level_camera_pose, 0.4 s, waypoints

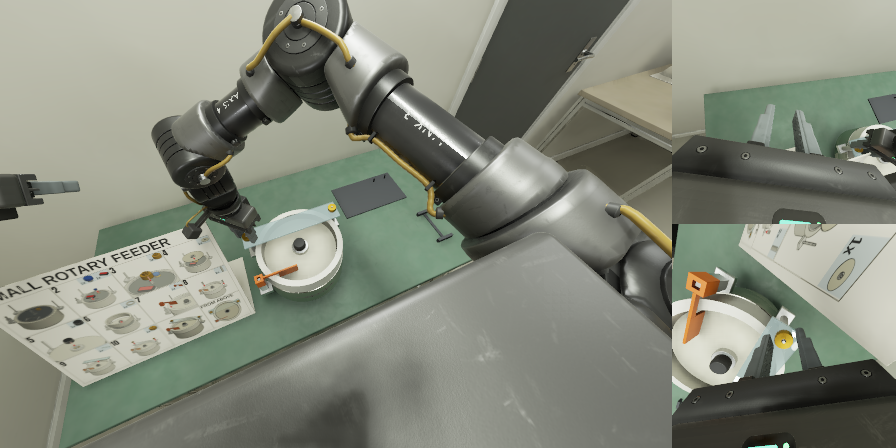R -235 505 302, 0 100 0, -93 0 36, 32. L -517 310 292, -1 68 73, 100 0 1, 27. Base. Camera 1478, 0 83 56, 100 0 0
R441626326500600500407500536032 L371577323499568573600500501027 B500500500

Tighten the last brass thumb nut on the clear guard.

R441626326500600500407500536000
